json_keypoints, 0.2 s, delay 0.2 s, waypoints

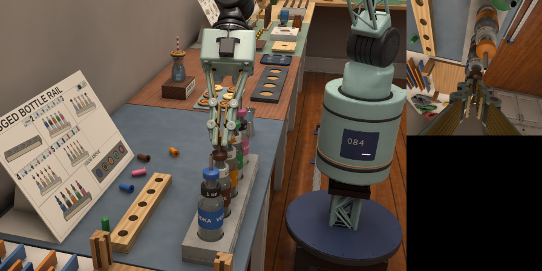R 860 -364 234, 67 7 -74, -11 99 0, 7. Base. Camera 1703 -175 665, -87 -23 -44, -26 97 0
{"arm": {"points": [780.0, -372.2, 322.9, 861.8, -376.7, 234.2, 858.9, -350.3, 234.1]}, "base": [0.0, 0.0, 0.000]}

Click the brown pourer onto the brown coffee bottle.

{"arm": {"points": [781.3, -371.6, 324.3, 861.6, -373.1, 234.6, 859.4, -353.3, 234.5]}, "base": [0.2, 0.0, 0.000]}
